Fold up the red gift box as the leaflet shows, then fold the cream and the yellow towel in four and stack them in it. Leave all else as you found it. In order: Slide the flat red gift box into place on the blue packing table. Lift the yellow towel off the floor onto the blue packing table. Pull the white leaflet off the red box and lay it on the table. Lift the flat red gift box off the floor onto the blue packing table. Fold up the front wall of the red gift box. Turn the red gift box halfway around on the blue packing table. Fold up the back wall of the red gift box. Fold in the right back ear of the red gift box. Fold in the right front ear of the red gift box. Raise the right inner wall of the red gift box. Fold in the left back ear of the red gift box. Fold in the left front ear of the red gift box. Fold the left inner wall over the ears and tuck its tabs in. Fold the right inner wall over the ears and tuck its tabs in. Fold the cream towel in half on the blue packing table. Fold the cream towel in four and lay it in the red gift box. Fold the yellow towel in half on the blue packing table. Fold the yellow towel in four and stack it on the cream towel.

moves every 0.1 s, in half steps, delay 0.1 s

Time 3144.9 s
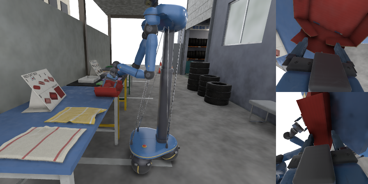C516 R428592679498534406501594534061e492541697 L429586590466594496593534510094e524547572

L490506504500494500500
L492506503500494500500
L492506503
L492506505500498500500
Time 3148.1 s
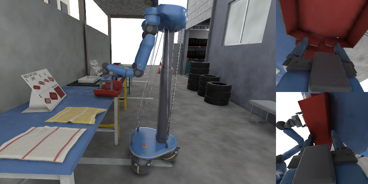C516 R428592679498534406501594534061e492541697 L424593596499600500600501499093e501544577

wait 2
L500508500
L500510500
L500512500
hold
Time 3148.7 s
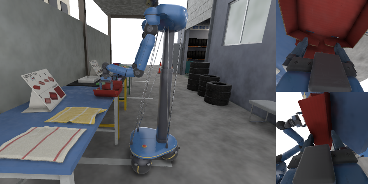C516 R428592679498534406501594534061e492541697 L424593596499600500600501499093e501544577

hold
hold
hold
hold
L500512500
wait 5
R498500497
R497502492497500499500
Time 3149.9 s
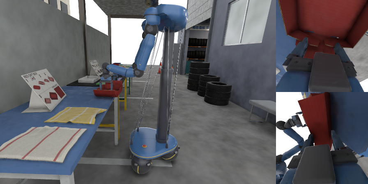C516 R428592679498534406501594534061e493541697 L424593596499600500600501499093e501544577

R498502489
R497502488497500499500
R497502488497500499500
R498502489497500499500
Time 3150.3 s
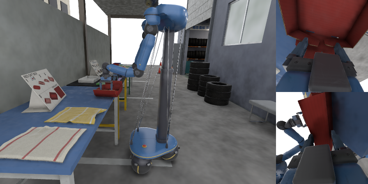C516 R428592677498532405501595532061e492541696 L424593596499600500600501499093e501544577

R498502489
R499500487502500499500
R499500487504500500500
R498500489506500501500
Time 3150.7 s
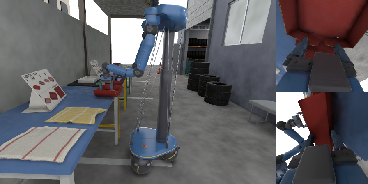C516 R428592674498533406501594533061e494541695 L424593596499600500600501499093e501544577

R498500489507500500500
R498500489507500500500
R498500489506500498500
R498500489507500500500
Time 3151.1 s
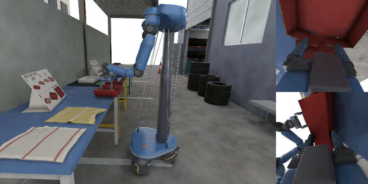C516 R428592672498537407501593537061e496542693 L424593596499600500600501499092e501544577

R498500489509500499500
R498500489509500499500
R498502489509500499500
R497502488509500499500
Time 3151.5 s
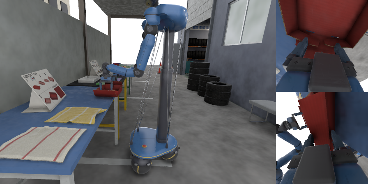C516 R428592670498544410502590544061e498544690 L424593596499600500600501499092e501544577

R498500489512500500500
R498500489513500499500
R498500489512500500500
R498502489512500500500
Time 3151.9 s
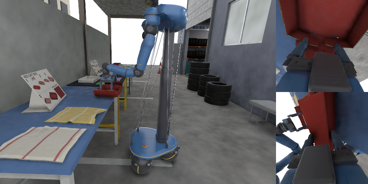C516 R428592668498552415502585552062e501544688 L424593596499600500600501499092e501544577

R498502489513500499500
R498502489513500499500
R496502490514498500500
R498500489514498500500
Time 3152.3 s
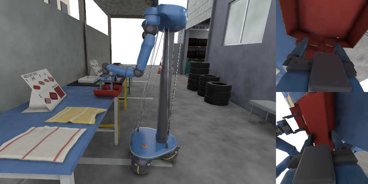C516 R428592666498561421502579561062e503545686 L424593596499600500600501499093e501544577

R498500489512500500500
R498502489512500500500 L500512500
R499502491513500499500
R499502491516500499500
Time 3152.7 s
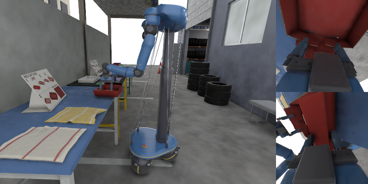C516 R428592664498568427502573568062e505545685 L424593596499600500600501499092e501544577

R498504489514500500500
R496504490513500499500
R496504490515500498500
R496504490516500499500
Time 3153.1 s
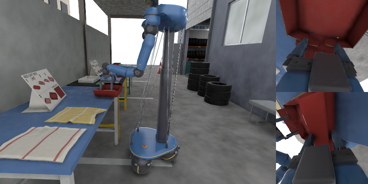C516 R428592662499577436503564577062e506546683 L424594596499600500600501499092e501544577

R499504491517500501500
R499504491517500501500
R497506492516500499500
R498506494518498498500
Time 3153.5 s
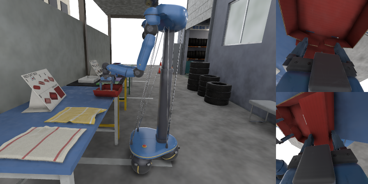C516 R428593661498585447503553585061e507546681 L424594596499600500600501499092e501544577

R497506495521498499500
R497506495523500499500
R498506497519500500500
R499504498509500499500
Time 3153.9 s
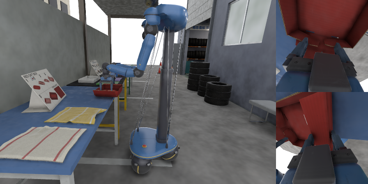C516 R428594660499592461502539592061e507546680 L424594596499600500600501499092e501544577

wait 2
R497502499500500500500
R497502499502500499492
R498500501509500499500
R498496501521500499500 L500512500
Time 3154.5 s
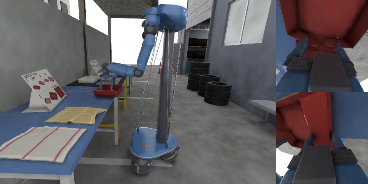C516 R428594660500593463503537593061e507546680 L424594596499600500600501499093e501544577

R497498499526500500500
R497502499528500499500
R497508499523500499500
R499510498516500499500
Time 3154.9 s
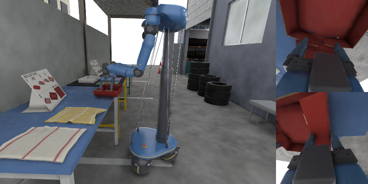C516 R428594660500598482503518598054e506546678 L424594596499600500600501499092e501544577

R499512498509500499500
R498514501
R498510501
hold
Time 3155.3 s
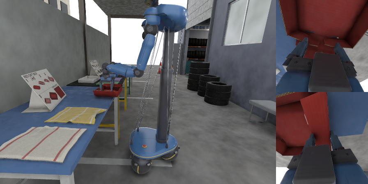C516 R428596660500599488503512599053e506546678 L424594596499600500600501499092e501544577

hold
R498504501503500501494
R498506501507500500500
R498508501512500500500
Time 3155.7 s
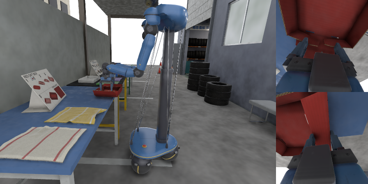C516 R428597660500599489503511599053e506546678 L424594596499600500600501499092e501544577

R498510501512498500500
R497512499509498499500
R497510499509500499500
R498510501509500499500 L500512500
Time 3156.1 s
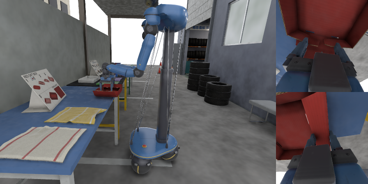C516 R428598661500600497502503600048e505546677 L424594596499600500600501499092e501544577

hold
hold
R497508499500500500491
R498510501
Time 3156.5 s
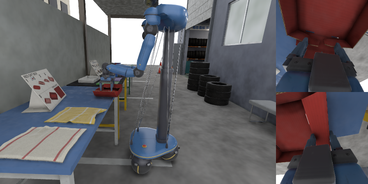C516 R428599661500600500503500600048e505546676 L424594596499600500600501499092e501544577

R499514506
R499518506499500498500 L500514500
R500522504
R498516504
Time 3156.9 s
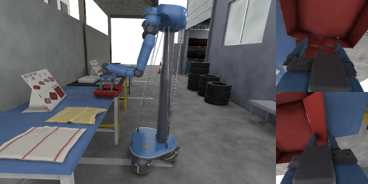C516 R428600661500600500503500600039e506546677 L424594596499600500600501499092e501544577

R498510501
R498506501 L502512499
hold
R498504501
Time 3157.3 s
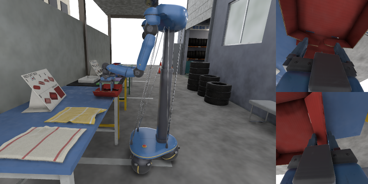C516 R428602662500600500503500600039e506546677 L424594596499600500600501499092e501544577

hold
hold
R498508504500500500486
R498512508
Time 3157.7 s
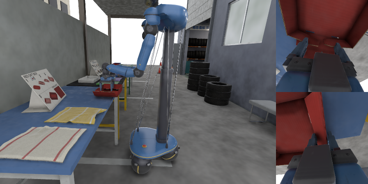C516 R428602662500600499503501600039e506546677 L424594596499600500600501499092e501544577

R499512510
R499512510
R500512507
R499510506 L500512500
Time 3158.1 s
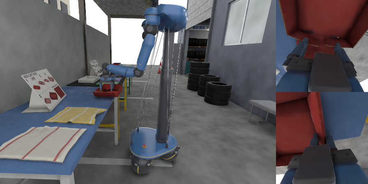C516 R428604663500600499503501600027e506546677 L424594596499600500600501499092e501544577

hold
hold
hold
hold
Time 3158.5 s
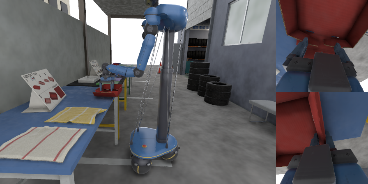C516 R428604663500600499503501600026e506546677 L424594596499600500600501499092e501544577

R499506506502500499474
R499508510
R500508512
R500508512
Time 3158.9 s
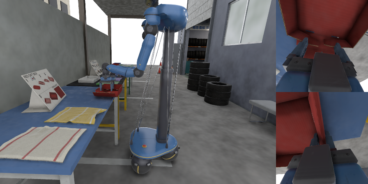C516 R428605664501600499503501600022e506546677 L424594596499600500600501499093e501544577

L502514499
R499506506504498500500
hold
hold
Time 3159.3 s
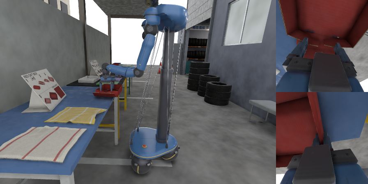C516 R428605665500600498503502600014e506546677 L424594596499600500600501499093e501544577

hold
hold
hold
hold
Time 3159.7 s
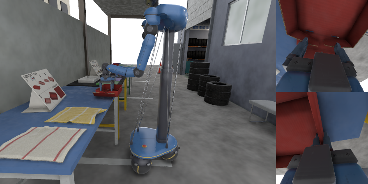C516 R428605665500600499503501600013e506546677 L424594596499600500600501499093e501544577

hold
hold
hold
hold
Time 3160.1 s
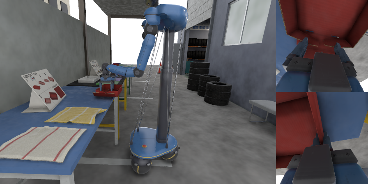C516 R428605665500600499503501600013e506546677 L424594596499600500600501499093e501544577

hold
R499504503
R499508503506498498500
R499514506511498498500
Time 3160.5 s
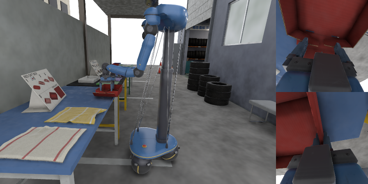C516 R428605665500600500503500600013e506546677 L424594596499600500600501499093e501544577

R500518507512498500500
R500520507513498499500
hold
hold
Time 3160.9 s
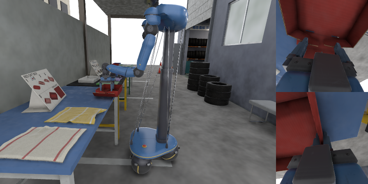C516 R428605666500600506503494600013e506546677 L424594596499600500600501498093e501544577

hold
R500522504 L501516502
R500520504
hold
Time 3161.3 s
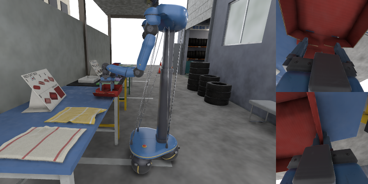C516 R428605666500600506503494600013e505546677 L424594596499600500600501499093e501544577

hold
L502514499
R500522504
hold
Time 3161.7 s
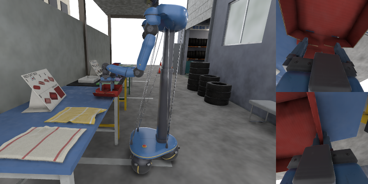C516 R428605666500600506503494600013e506546677 L424594596499600500600501498093e501544577

R500520504
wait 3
R500522504
hold
hold
R500524504 L501516502
R500528504
R500530504
R500530504
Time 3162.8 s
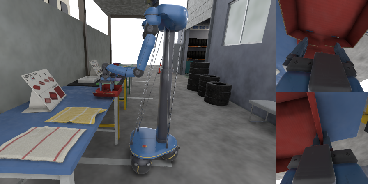C516 R428606666500600506503494600014e506546677 L424594596499600500600501498093e501544577

R500530504
R500528504
R502528506
R502530506
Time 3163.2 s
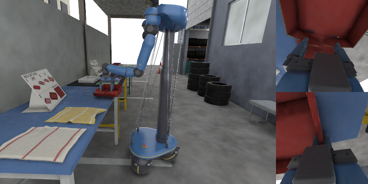C516 R427607666499600506503494600014e506546677 L424594596499600500600501498093e501544577

hold
R502528506
R502530506
R502530506
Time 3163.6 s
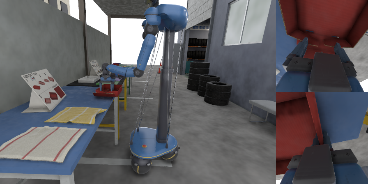C516 R427608666499600506503494600014e505546677 L424594596499600500600501498093e501544577

R502528506
R502528506
R503530508
R503530508
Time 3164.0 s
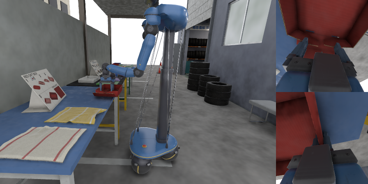C516 R427609666500600505503495600014e505546677 L424594596499600500600501498093e501544577

R503532508
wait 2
L498498504
L501490509
L498476515500496500500
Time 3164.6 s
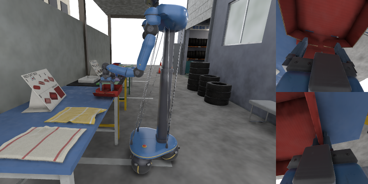C516 R427609666500600505503495600014e505546677 L424593596500600500600500499094e501544578

L496466519501492497500
L495468522502480496500
L495478522504470495500
L497490518506466494500
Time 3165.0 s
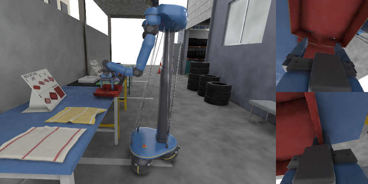C516 R427609666500600505503495600014e505546677 L425586600502600502599498513094e499543579

L498496515506464494500
L498498515505464492500
L496498517505464492500
L496500517507466493500
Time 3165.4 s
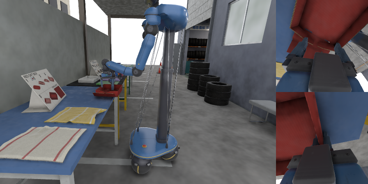C516 R427609666500600505503495600014e505546677 L425585604505600507592493539094e497543579

L497500514506466494500
L497502514506464494500
L498502515506464494500
L498502515505466492500
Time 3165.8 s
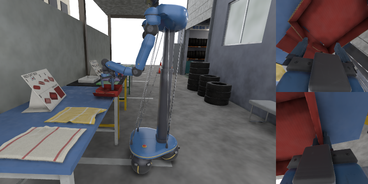C516 R427609666500600505503495600014e505546677 L426584606506599513577487562094e497543579

L495500515505466492500
L495502515506466494500
L497502514506464494500
L498502515506464494500
